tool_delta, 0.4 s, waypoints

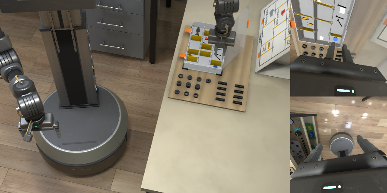R -375 1398 794, 0 100 0, -100 0 -8, 110. L 337 1439 1240, 6 100 -1, 97 -6 -22, 23. Base. Camera 1554, 0 82 57, 100 -1 0

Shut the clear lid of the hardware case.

R500500500 L583565366490499500500 B500500500
